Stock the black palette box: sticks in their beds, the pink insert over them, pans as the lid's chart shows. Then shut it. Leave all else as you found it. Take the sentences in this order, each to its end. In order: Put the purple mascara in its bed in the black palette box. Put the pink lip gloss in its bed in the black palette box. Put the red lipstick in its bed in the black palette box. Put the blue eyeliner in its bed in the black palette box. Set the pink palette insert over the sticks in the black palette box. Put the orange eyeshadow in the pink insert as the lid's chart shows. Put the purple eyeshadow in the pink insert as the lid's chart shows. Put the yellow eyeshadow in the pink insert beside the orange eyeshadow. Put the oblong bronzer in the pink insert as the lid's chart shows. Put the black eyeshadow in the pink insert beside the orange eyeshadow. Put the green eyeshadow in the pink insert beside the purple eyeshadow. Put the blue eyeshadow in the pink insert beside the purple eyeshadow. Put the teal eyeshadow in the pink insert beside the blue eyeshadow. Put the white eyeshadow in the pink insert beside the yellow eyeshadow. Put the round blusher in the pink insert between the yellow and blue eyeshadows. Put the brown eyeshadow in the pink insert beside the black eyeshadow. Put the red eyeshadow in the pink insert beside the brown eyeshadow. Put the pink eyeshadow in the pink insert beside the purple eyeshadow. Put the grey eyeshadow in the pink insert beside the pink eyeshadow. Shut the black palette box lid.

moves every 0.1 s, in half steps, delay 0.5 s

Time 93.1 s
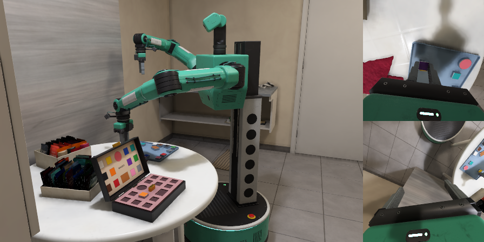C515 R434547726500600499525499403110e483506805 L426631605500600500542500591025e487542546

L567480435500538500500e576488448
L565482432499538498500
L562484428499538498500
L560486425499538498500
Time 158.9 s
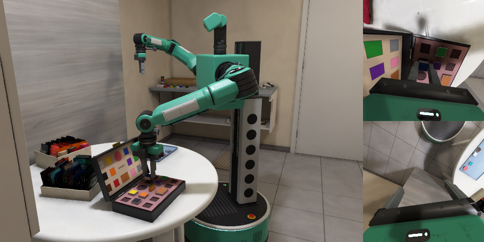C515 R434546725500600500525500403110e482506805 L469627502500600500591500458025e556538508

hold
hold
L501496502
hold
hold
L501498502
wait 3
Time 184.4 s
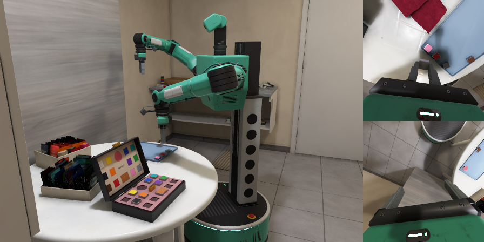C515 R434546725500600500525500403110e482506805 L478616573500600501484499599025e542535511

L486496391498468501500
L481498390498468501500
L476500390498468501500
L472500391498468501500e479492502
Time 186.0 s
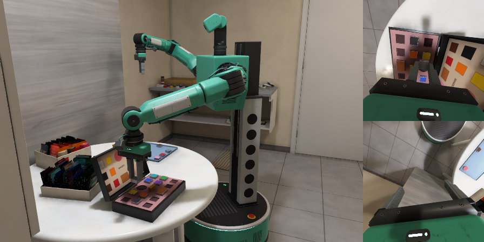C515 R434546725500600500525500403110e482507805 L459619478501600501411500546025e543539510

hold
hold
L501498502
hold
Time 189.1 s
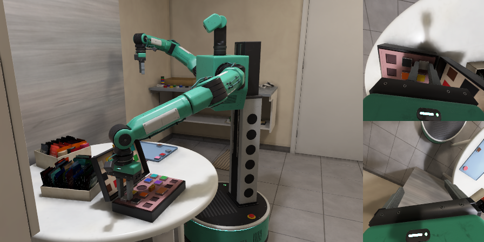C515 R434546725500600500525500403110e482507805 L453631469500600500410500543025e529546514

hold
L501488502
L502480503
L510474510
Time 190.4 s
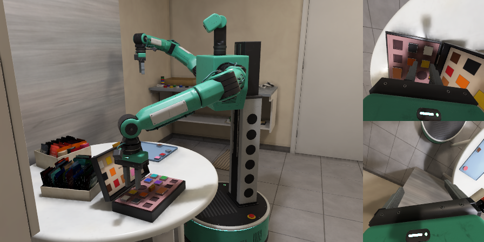C515 R434546725500600500525500403110e482507805 L460623479500600500410500543038e543539510

L528486612
L519490613e498492501
L510496614
L500498614
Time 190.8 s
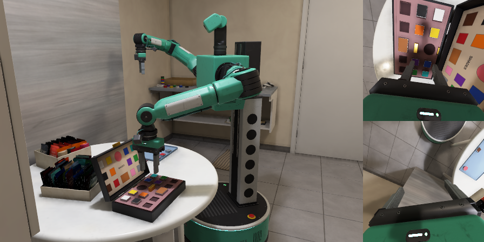C515 R434546725500600500525500403110e482507805 L472618499500600500410500543048e561538507

L491502615
L485504612
L478506610e416484511
L473510610e403482518
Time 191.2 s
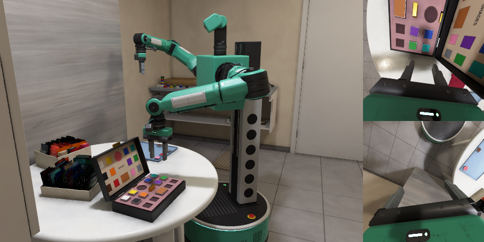C515 R434546725500600500525500403110e482507805 L478615523500600500410500543048e566538507

L468510609e398488524
L464512607e397492529
L459512603e393494539
L458514601e390498548
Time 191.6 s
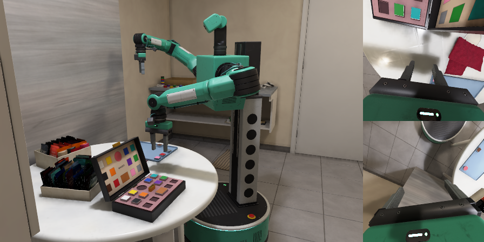C515 R434546725500600500525500403110e482507805 L476616547500600500410500543048e556537508

L455514601e395504552
L455514601e398504560
L454516599
L451516599
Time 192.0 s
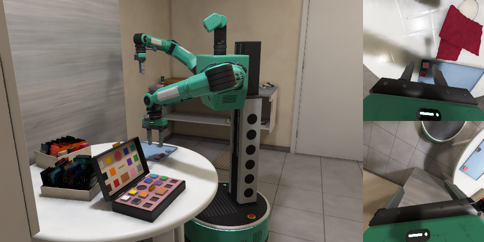C515 R434547725500600500525500403110e482507805 L468618570500600500409501543048e535534513

L448516598
L450514597
L450514597e425516585
L451514594e432514588
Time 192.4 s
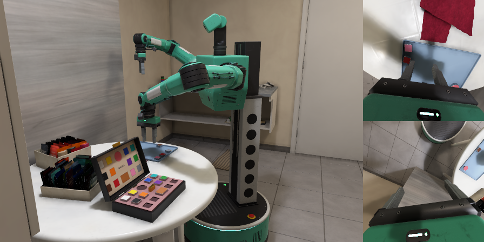C515 R434547725500600500525500403110e482507805 L458622593501600500409501542048e511534524

L457514585
L465510570
L477508545
L486504526
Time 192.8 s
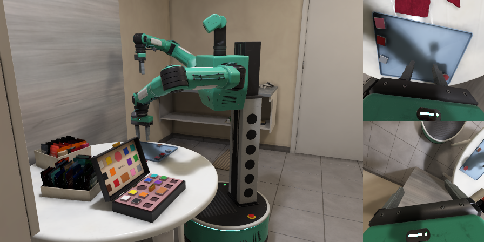C515 R434546725500600500525500403110e482507805 L447626614501600500410501543048e492537541

L495502513
L497500507
L499498503
hold
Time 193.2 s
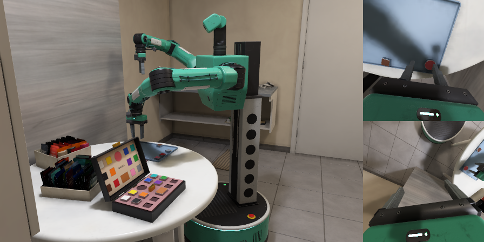C515 R434547726500600500525500403110e482507805 L438629631501600500410501543048e480540558

hold
hold
hold
hold
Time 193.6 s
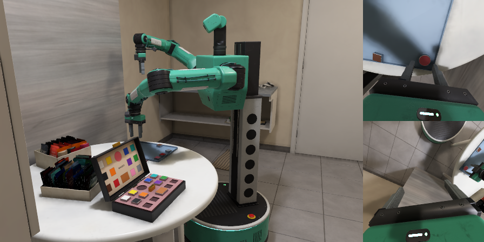C515 R434546725500600500525500403110e482507805 L434630637501600500410501543048e478542562

hold
L504500495
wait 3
L499516498
L496534498
L499536498
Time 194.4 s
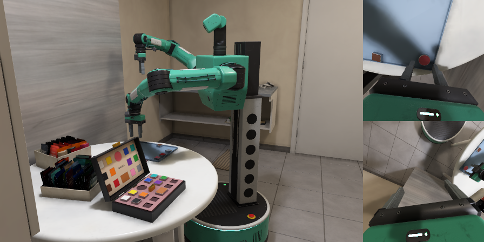C515 R434547725500600500525500403110e482507805 L434630637500600500410501543048e478542562

L502526499
L502514499
L502506499
hold
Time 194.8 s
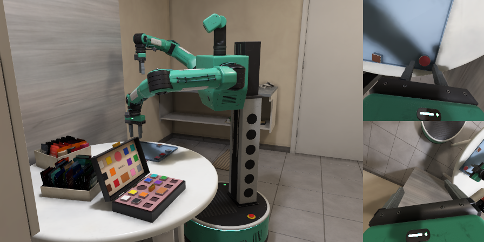C515 R434546725500600500525500403110e482507805 L434631637501600500410501543048e478543562

hold
L502498499501498502496
hold
L502498499500500500496
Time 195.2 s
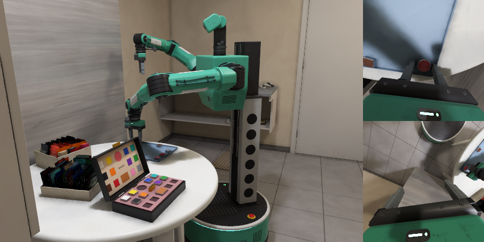C515 R434547725500600500525500403110e482507805 L434638637501600500410501543048e477547563

hold
L502500499500500500496
hold
L503498498500500500496
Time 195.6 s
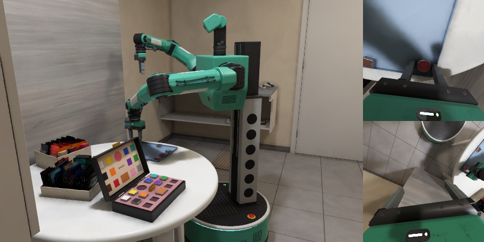C515 R434547725500600500525500403110e482507805 L434638637500600500409500542044e477547563

hold
L502498499500500500496
hold
L503498501500500500505
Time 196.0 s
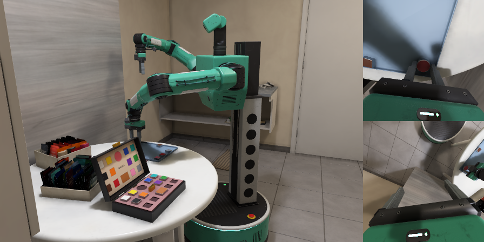C515 R434547725500600500525500403110e482507805 L434638637500600500409500542037e477547563

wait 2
L502490499
L503480498
L504472492
L510468483
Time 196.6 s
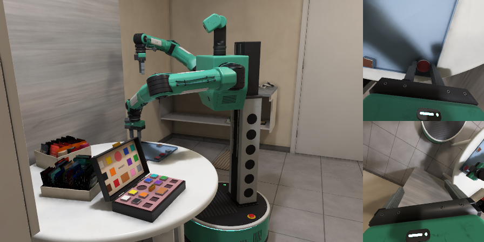C515 R434547725500600500525500403110e482507805 L434638636501600500409501542036e477547563

L525468461
L540472439e534472443
L550472420
L556472411
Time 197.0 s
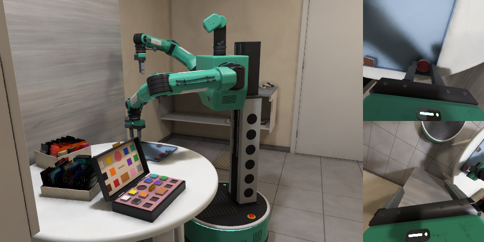C515 R434547725500600500525500403110e482507805 L434636637501600500409501542036e477546562

L558472407
L558474407
L555474407e579480424
L554476405e582480432
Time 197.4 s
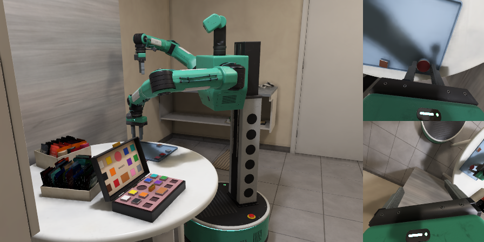C515 R434547725500600499525499403110e482507805 L439630629500600500409500542036e482541554

L552476406
L551478405
L549478401
L546478401e603496449
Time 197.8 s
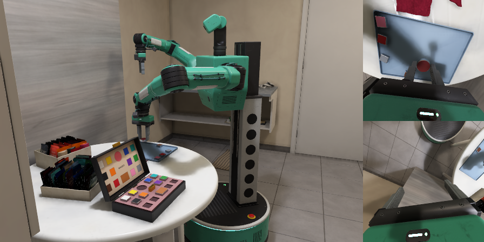C515 R434546725500600500525499403110e482507805 L451624609500600500409500542036e497536536

L543478400e603500459
L541482400e597504468
L534484397e597508472
L527484394e592508478
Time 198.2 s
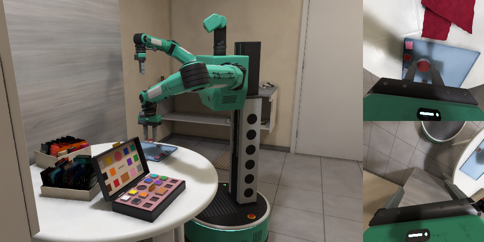C515 R434547725500600500525499403110e482507805 L462619589500600500409500542036e517533521

L524488394e582512485
L517490394
L509494392
L502496390
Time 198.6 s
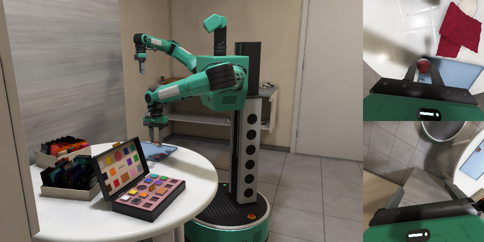C515 R434547725500600500525500403110e482507805 L472615567500600501409500542036e541533511

L496500391
L487504393
L477510395e481494501
L471516397
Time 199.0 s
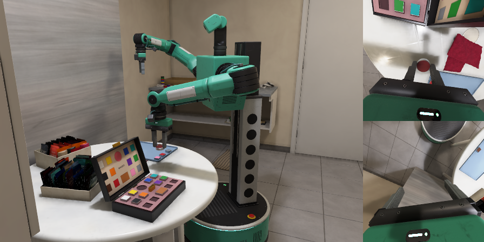C515 R434546725500600500525500403110e482507805 L477613544500600501409500542036e559536508

L464522401
L462528409
L465534427
L469536448
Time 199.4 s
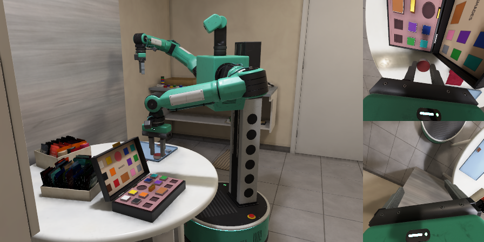C515 R434546725500600500525500403110e482507805 L476613520501600501409500542036e565538507

L481532472
L492522491
L499512498
L499506503
